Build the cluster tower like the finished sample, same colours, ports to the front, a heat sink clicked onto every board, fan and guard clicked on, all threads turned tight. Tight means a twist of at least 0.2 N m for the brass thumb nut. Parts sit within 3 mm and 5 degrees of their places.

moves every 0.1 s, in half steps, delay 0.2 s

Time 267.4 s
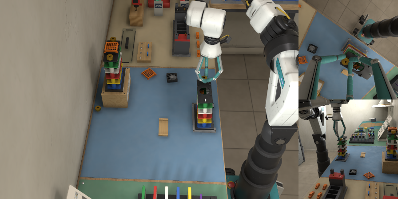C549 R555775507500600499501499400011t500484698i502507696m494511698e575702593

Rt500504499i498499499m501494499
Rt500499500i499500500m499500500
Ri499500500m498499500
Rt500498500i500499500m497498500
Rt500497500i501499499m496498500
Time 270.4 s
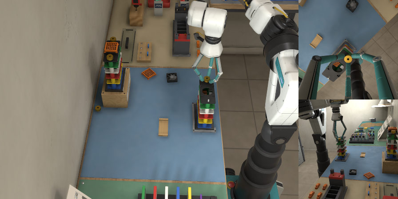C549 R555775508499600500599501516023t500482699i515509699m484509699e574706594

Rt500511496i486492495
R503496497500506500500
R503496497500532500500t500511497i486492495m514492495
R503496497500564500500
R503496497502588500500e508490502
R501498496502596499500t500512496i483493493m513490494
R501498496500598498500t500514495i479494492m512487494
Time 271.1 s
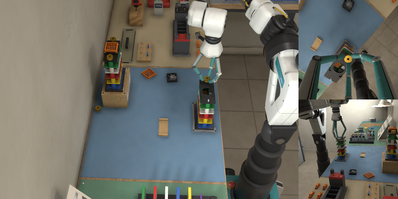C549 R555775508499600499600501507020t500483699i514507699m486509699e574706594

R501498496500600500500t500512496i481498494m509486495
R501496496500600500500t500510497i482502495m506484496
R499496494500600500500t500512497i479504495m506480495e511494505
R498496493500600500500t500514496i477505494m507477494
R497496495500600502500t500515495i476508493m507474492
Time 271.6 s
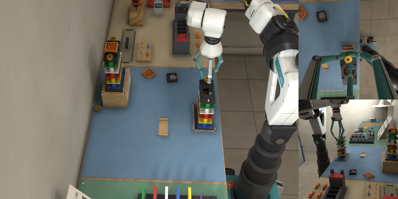C549 R555775508500600500576500435019t500484698i516501698m491513698e573704593

R495496495500600502500i479512495m507472492
R495496495500594500500t501513496i482512496m507473493
R495498497500568500500t501515495
Rt500515495i498496499
Rt501517494i495488496m505476494
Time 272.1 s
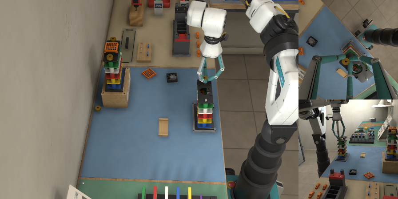C549 R555775507500600500515500401014t500484698i501510695m491512698e574703593

Rt501516495
Rt501514496i494493497
Rt501510497i495496498m507488496
Rt500504499i498499499m501494499
Rt500499500i500500499m499500500
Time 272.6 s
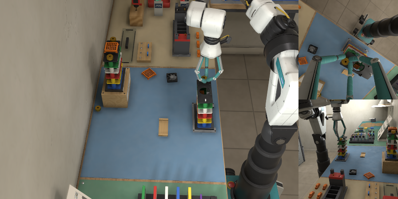C549 R555775507500600500499500400011t500484698i503506695m492512698e574703593

Ri501500500m498499500
Rt500498500m497499500
Rt500498500i500499500m495499501
Rt500494500i506502500m489500501
Rt500493501i512503502m486501502
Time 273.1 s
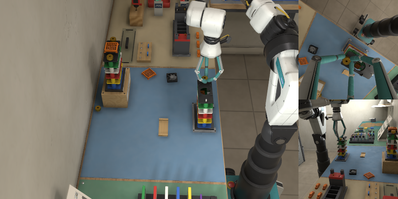C549 R555775507500600500499500400017t500482698i506509696m494515697e574703593

Ri511503501m488498501
Ri509502502m495498501
R503498497i504501501m498498500
Ri499500500m500499500
Ri498499500
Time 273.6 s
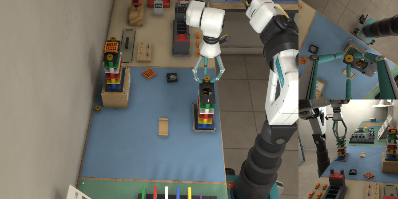C549 R554775508500600500499500400038t500475699i522513699m478514699e574703593

hold
hold
R503498497502476500500t500501500i499499500m501499500e509496504
R503498497500448500500t500506498i493496498m507496498
R505498497500412500500t500502500i498499500m501499500
R505496497500390500500t500503499i495497499m504497499
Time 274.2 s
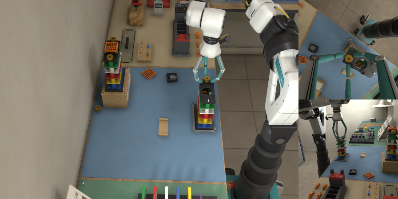C549 R554775508500600500505500400036t500476699i521512699m479512699e574703593

R505498497500376502500t500498501i502501501m498501501
R505498497500372502500t500499501e515508508
R505498497500372500500
R505498497502370500500
R505498497502370500500
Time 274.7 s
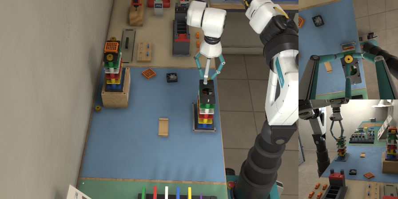C549 R555775508500600500577500436032t500477699i519511699m481511699e574704593

R505498497500378500500t500503500i498499500m502499500
R505498497500414500500t500505500i496498500m504498500
R505498497500454500500t500505500i496498500
Rt500504500i496497500m504498500
Rt500503499i497498499m502499499
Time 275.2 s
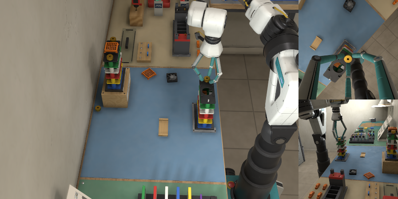C549 R555775508500600500599500513026t500481700i517510699m483510699e574706593

Rt500508497i491495497m508495497
Rt500513495i485491494m514491494
Rt500514495i484490493m516490494
R502498499500506500500t500514495i484490493
R503496497500532500500
R503496497500564500500t500515495i483490493e515496508
R503496497500588500500i482490493m516488493
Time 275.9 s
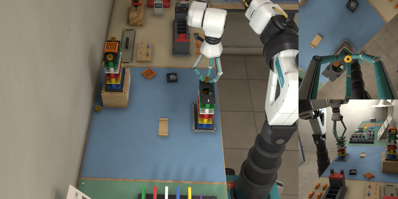C549 R555775508500600500599500516019t500483699i513508699m487509698e574706593

R501496496500596500500i480492492m515487493
R503498497500598500500i478494492m513486494
R502498499500600500500i476496492m510486495e513494505
R501496496500600500500t500515495i475499492m510484494
R499496496502600500500i476502493m509481494
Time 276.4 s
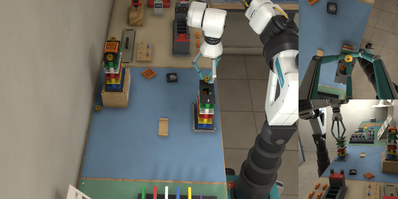C549 R555775507500600500592500461019t500484699i517503699m490511698e574705593

R499496496502600500500i475505493m507478493
R497496495500600500500i475508493m505474493
R495496495500600502500t501514495i477511494m505472493e515498508
R495498495500596502500t501514495i482514496
R495498495500568500500
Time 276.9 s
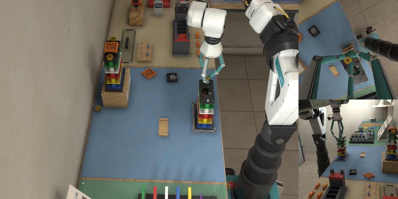C549 R555775508500600501543501410017t500485698i511496697m492515698e574703593

R497500497t501514496i491504498m510474493
R496500501500512500500t501516495i497497499m508474493
hold
R498500501t500515496i497496499
Rt500511497i498498499m509487495
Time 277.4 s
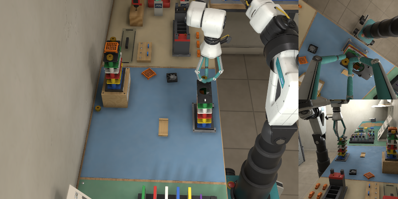C549 R555775507501600500500500400012t500485698i501509696m492512698e574702593

Rt500504499i499500500m502494499
Rt500500499i500501500m499500500
Rt500499499m498499500
Rt500498500i500500499m497499500
Rt500498500i501500499m496499500
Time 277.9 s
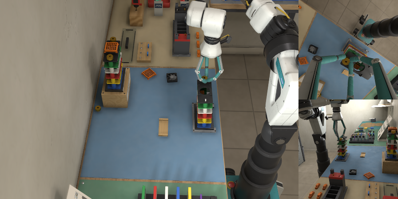C549 R555775507500600500499500400014t500485698i503509696m493514698e574702593

Rt500494500i507502500m490500501
Rt500491501i513503502m486500502
Rt500492501i513502502m488498502
Rt500498501i510501502m494498501
Ri504500501
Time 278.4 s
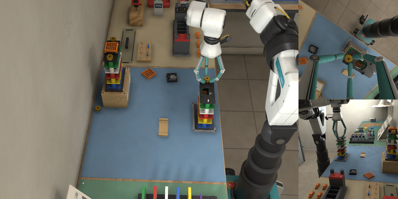C549 R555775508500600500499500400031t500477698i516513698m484515698e574703593

Ri499499500m500499500
Rt500501500
hold
hold
R503498497500476500500
R503498497500448500500t500505499i494497499m506496499
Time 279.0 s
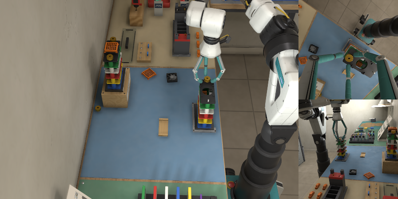C549 R554775508500600500500500400038t500475699i522512699m478513699e574702593

R505498497500412500500t500501500i499500500m501499500e513506507
R504498499500390500500t500502499i497498499m503498499
R505498497500378500500t500508498i490494497m510494497
R505498497500372500500t500501500i498499500m502499500
R505498497500372502500t500503500i494497499m505497499e513514507
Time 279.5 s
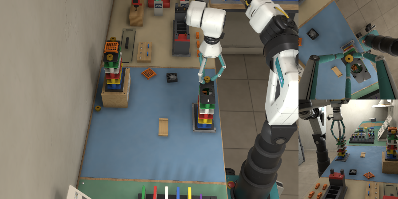C549 R555775508500600500548500413030t500478698i519511698m482510698e574703593

R505498497500370502500t500495502i504502502m494505502
R507498498500370502500i505502502m494505502
R506498499500378500500t500500501i504500501m497503501e513510505
R504498499500412500500t500505500i500499500
hold
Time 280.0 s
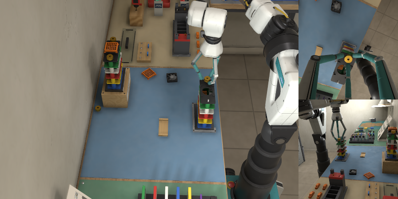C549 R555775508500600500599500488033t500478699i520512700m480512700e574705594

Rt500501499i496498499m503498499
R503498497t500506498i490494497m510495497
Rt500512496i483491494m516491495
Rt500516495i482490493m518490493
Rm516490494
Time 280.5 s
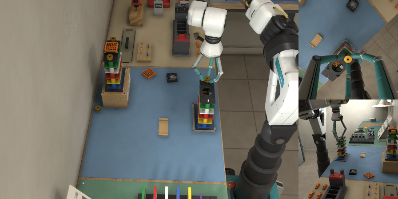C549 R556775508500600499599500517021t500483699i514508698m485509698e575705594

R503498497502506500500i485490494m516489494
R503498497502532500500m515489494
R501498496500562500500
R501496496500586500500
R501496496500596500500i482493493m513487494e511494505
R501498496500600500500i480495493m511485494
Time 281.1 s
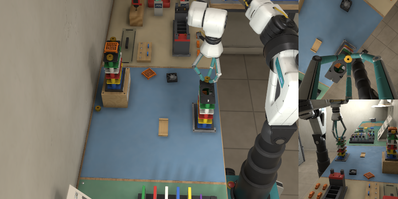C549 R556775507500600500600500496020t500484699i515506698m488510698e574705594

R501498496500600500500i479497493m510485494
R501498494500600500500i479500493m509482494
R499496496500600500500i478503494m508480494
R499496496500600500500i477506494m506478494e512494503
R499496496500600500500i477510494m504475494
